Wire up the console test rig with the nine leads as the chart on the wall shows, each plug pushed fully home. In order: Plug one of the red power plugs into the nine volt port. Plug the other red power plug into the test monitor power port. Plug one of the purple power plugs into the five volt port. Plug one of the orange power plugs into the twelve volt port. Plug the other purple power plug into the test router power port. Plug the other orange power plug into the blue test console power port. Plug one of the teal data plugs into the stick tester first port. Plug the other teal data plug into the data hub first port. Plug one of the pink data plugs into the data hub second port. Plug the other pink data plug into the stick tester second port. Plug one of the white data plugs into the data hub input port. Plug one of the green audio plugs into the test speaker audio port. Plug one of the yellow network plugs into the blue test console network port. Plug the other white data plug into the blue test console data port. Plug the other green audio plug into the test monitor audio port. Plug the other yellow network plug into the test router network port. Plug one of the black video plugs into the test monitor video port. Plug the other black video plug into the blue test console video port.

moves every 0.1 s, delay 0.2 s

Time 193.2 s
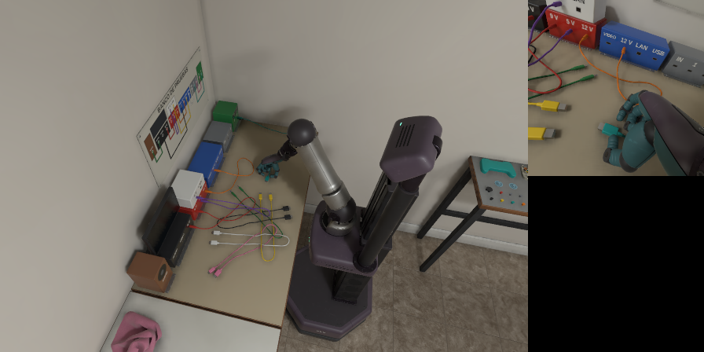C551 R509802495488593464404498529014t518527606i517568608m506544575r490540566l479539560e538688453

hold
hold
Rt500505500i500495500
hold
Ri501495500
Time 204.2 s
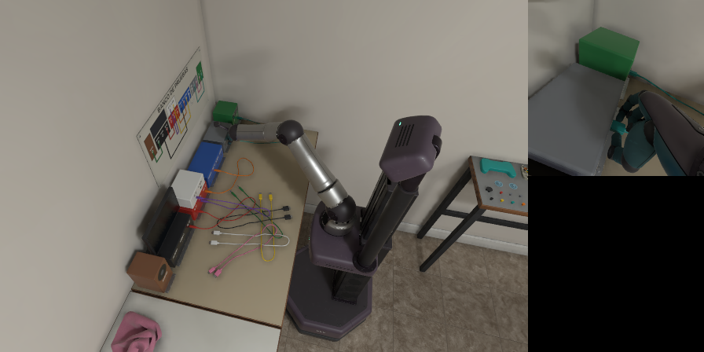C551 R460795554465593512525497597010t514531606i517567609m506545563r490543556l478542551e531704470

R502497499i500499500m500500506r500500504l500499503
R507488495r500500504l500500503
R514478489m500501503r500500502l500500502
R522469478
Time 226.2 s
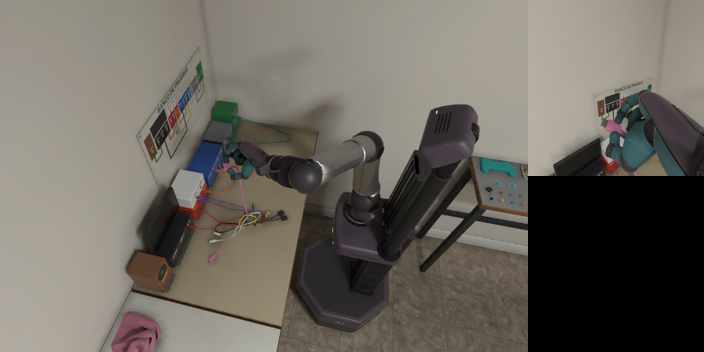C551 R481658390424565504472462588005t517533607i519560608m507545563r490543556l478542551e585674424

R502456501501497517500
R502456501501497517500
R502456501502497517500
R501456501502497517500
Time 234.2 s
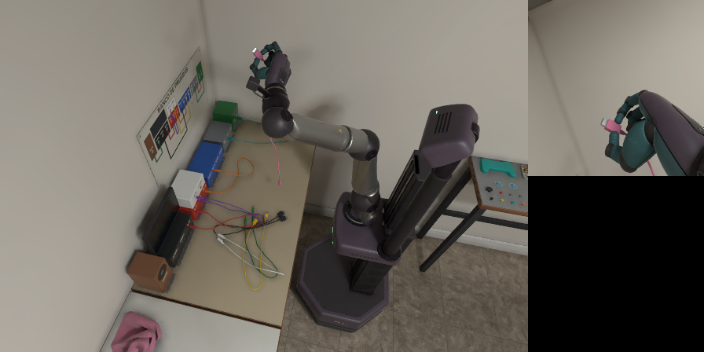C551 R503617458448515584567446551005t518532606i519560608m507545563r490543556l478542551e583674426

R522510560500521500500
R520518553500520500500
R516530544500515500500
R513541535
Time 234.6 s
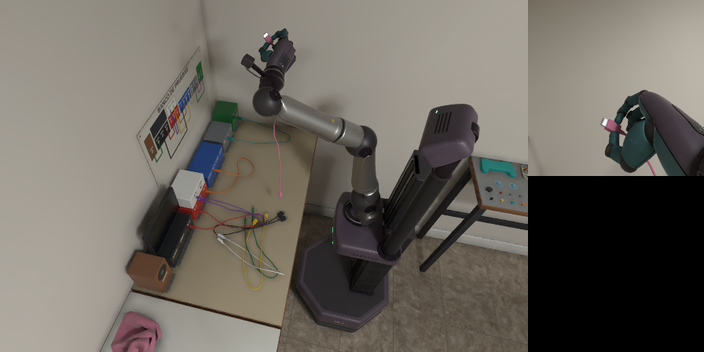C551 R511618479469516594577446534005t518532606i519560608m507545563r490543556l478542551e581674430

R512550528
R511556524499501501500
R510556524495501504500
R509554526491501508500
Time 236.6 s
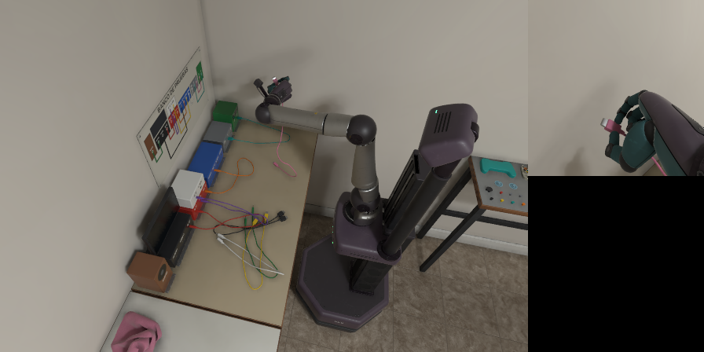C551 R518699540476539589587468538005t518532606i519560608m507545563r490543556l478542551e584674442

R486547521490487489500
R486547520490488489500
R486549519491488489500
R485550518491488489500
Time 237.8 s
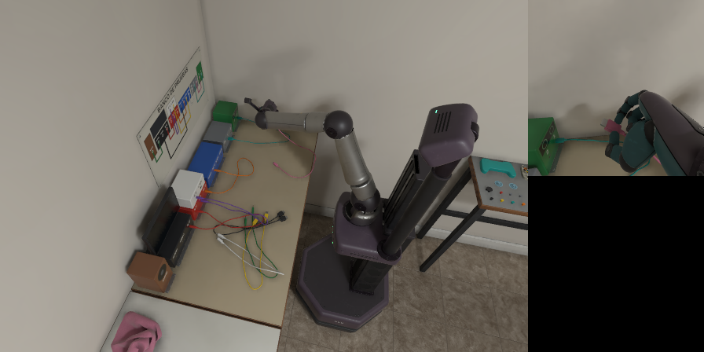C551 R501751556466579551560476576005t518532606i519560608m507545563r490543556l478542551e569683458

R484552510481497497500
R486548509484497497500e487529536
R491534506489498498500e492521526
R496518504
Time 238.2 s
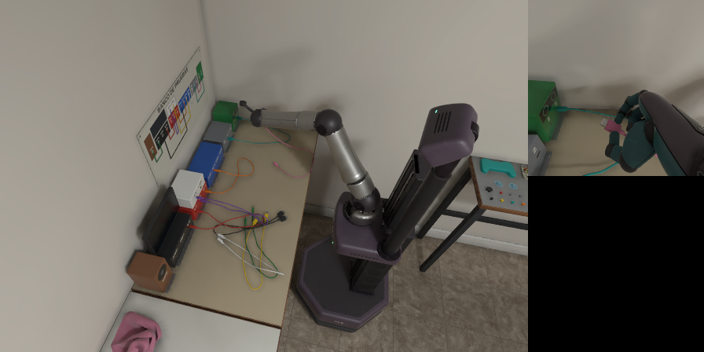C551 R495770559468590530556493582005t518533606i519560608m507545563r490543556l478542551e563691470

hold
hold
hold
hold
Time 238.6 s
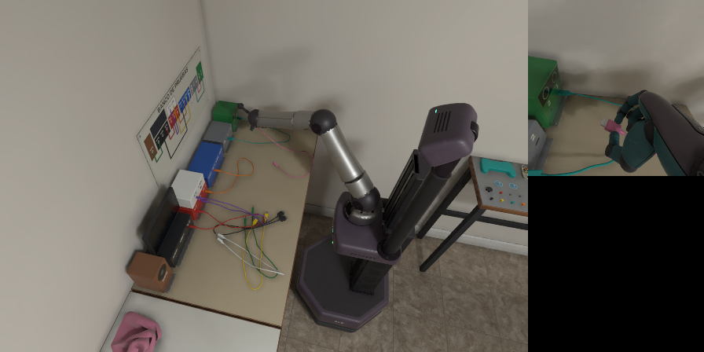C551 R493779561469593521555499584005t518533606i519560608m507545563r490543556l478542551e561696476

hold
R500499498
R500499497
Rt499508496
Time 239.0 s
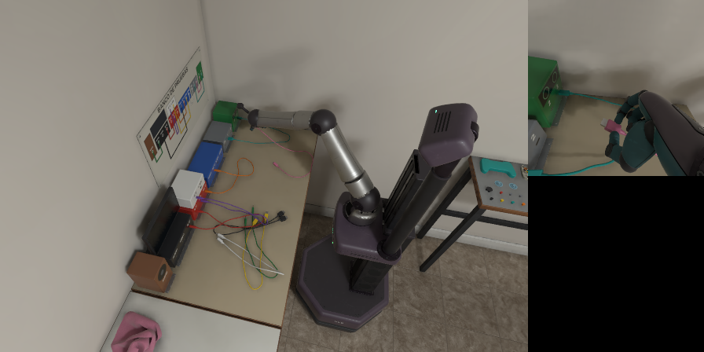C551 R493779561469593521555500584005t518533606i519560608m507545563r490543556l478542551e561696476

hold
hold
hold
hold
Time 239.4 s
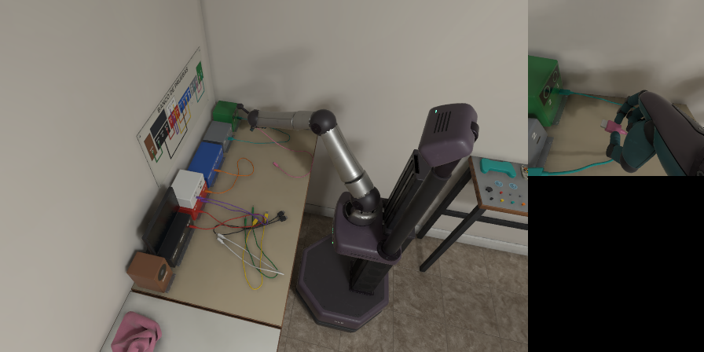C551 R493779560469593521555499584005t516533606i519560608m507545563r490543556l478542551e561696476

hold
R504503491500500501500
R508509482
R513516469501500503500
R518522460502500503500
R521526452503500504500
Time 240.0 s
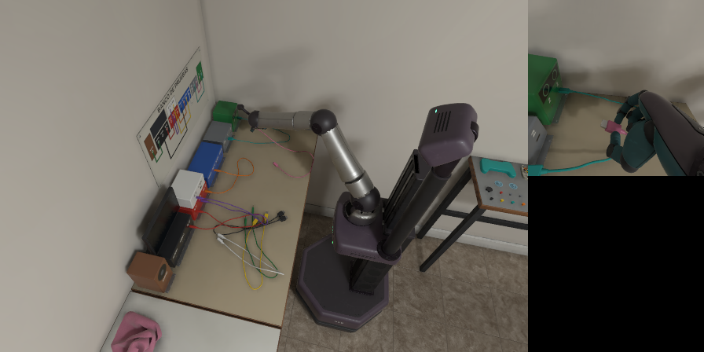C551 R493780558468592521555500584005t516533606i519560608m507545563r490543556l478542551e561695475

R523529448502500504500
R523531446502500504500e501487472
R523532446502500504500e499490474
R521531450502500504500
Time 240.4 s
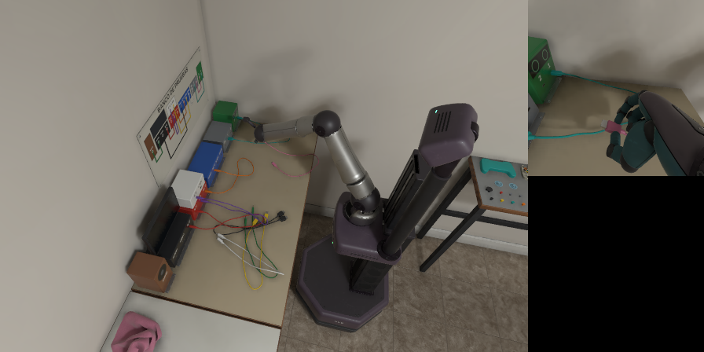C551 R499787544465591523555500584005t516533606i519560608m507545563r490543556l478542551e562690466

R519530456502500503500
R514527468501500503500t502508496
R510523480
R506515490
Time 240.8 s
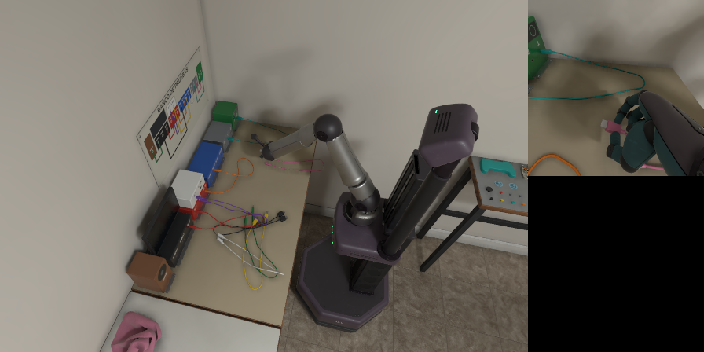C551 R506798528461588526555500584005t516533606i519560608m507545563r490543556l478542551e561687458

R503508496
hold
hold
hold
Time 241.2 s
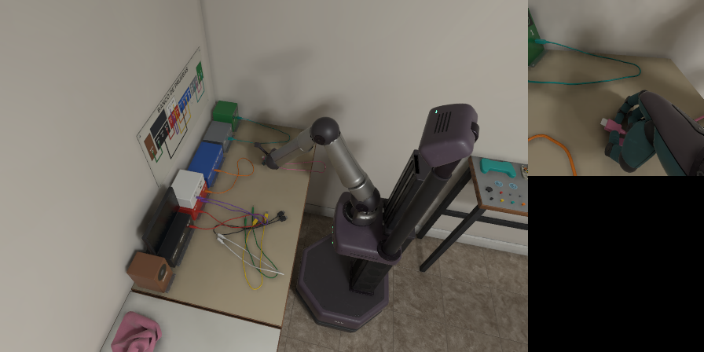C551 R508803523459587526555501584005t519533606i519561608m507545563r490543556l478542551e559688456

hold
hold
Rt498507498
hold
R501503499
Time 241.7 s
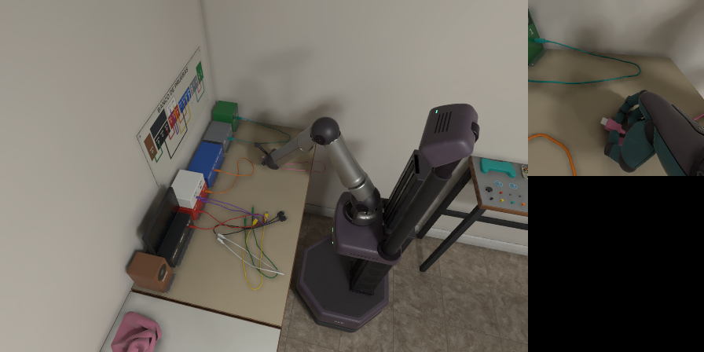C551 R508803523459587526555501584005t519533605i519561608m507545563r490543556l478542551e559688456

R501496500
R499487501
R494475509500498499500
R486463520499495499500t499505498i500492496
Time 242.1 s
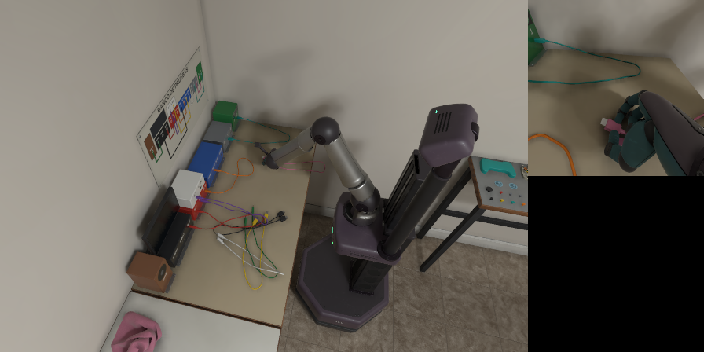C551 R508802523459588526555501584005t518533606i519560608m507545563r490543556l478542551e559688456

R477463534498491498500t500502499i500494498
R469469546497489498500m500500501r500499501
R464480554497487497500t500503498i501494497l501500501e501514538
R461489558497487497500t500504498i501493496
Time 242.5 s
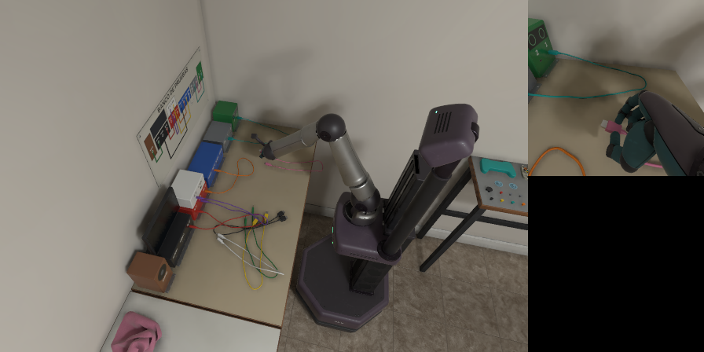C551 R503792530459589522550501587005t516532607i518560609m507545563r490543556l478542551e564685457

R460497560497486497500t500505498
R459503559496486497500t501506497i502492495r500501499l500500499
R460512555497487497500t501507497i502491495m500500499
R461520548497488497500t501508496
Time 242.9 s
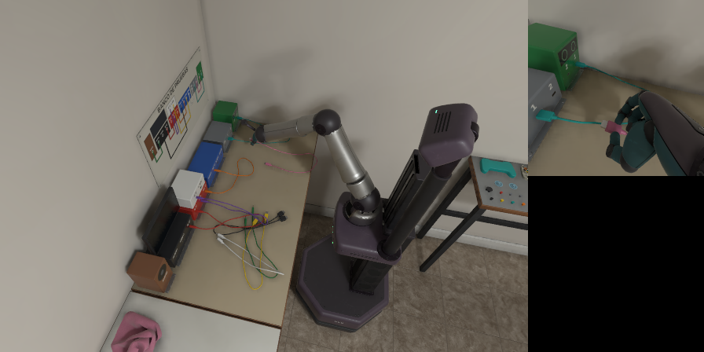C551 R490789548460591513537503593005t516532607i518560609m507545564r490542557l479542552e563691470

R463521536498490498500
R465517525499493499500
R474509513
R485504505
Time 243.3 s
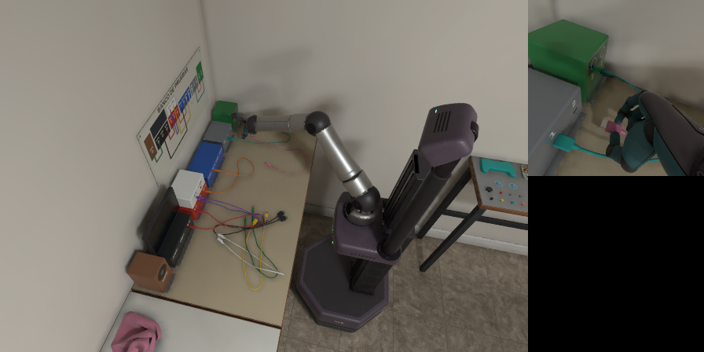C551 R477795562463593504524506597005t517532606i518560609m507545563r490543556l478542551e558706485

hold
hold
hold
R501498499500502497500
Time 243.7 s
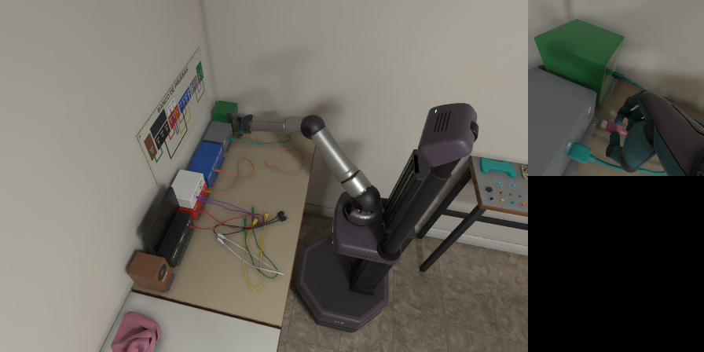C551 R472797565463593503522506597005t517532606i518560609m507545563r490543556l478542551e554713488

R501496499500503493500e494509501
R501494498499504490500
R501494498499505489500
hold
R501497499500502495500
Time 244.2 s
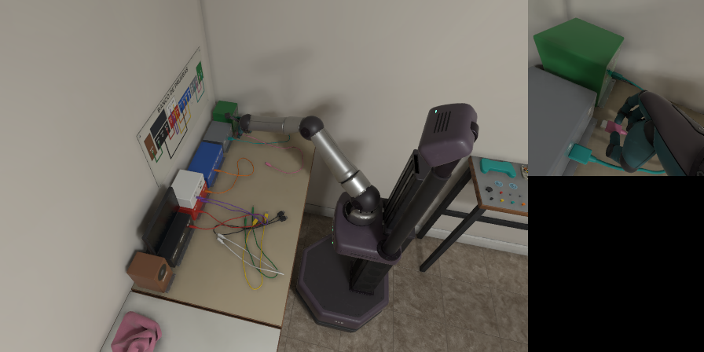C551 R472796565468595504525504597005t517532606i518560609m507545563r490543556l478542551e553715488

hold
hold
hold
R496499500
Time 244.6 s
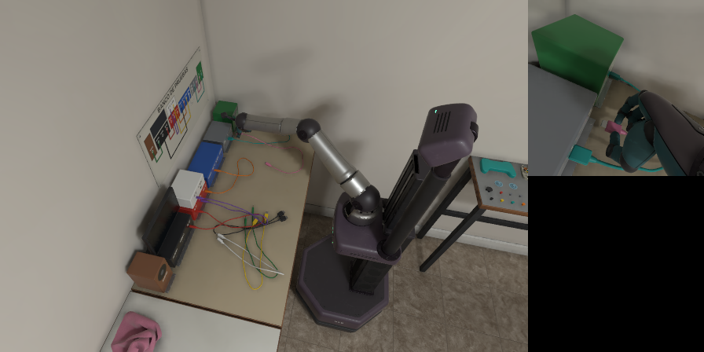C551 R472795564475597504528503596005t517532606i518560609m507545563r490543556l478542551e551717488

R491499502500500499500
R486500503
R485500503501501499500
R488500503
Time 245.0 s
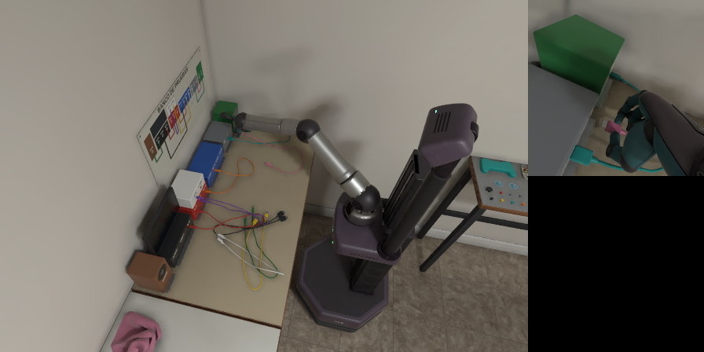C551 R471795565476597504529503596005t517532606i518560609m507545563r490543556l478542551e550719488

R492499501
R494498501
R496499500
hold
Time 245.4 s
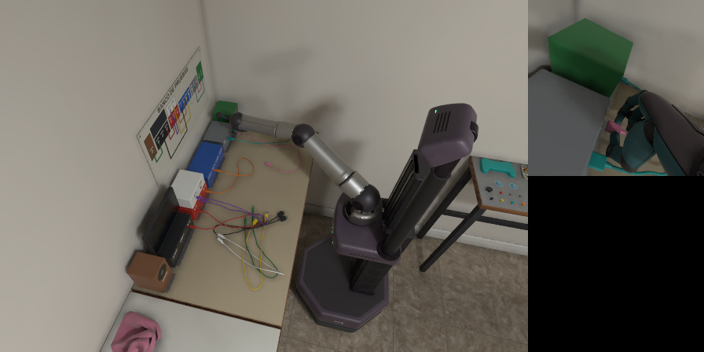C551 R467795566477597505529502596005t517532606i518560609m507545563r490543556l478542551e546725488

hold
hold
hold
hold
